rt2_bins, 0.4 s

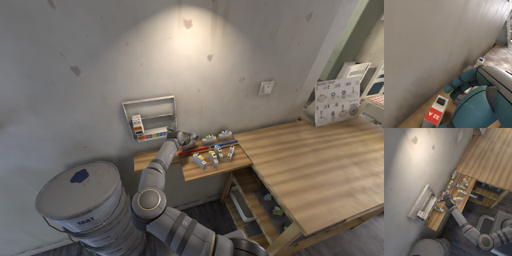R 652 -41 924, 51 2 -86, 22 -97 10, 55, tips 13 6 104, 17 73 105, 4 73 105. Base. Head -17 38. Camera 22 134 1527, 75 -23 -62, -29 -96 0

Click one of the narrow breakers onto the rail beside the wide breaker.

0 130 129 125 128 128 128 88 128 127 128 128 128 128 128 127 128 128 128 128 128 128
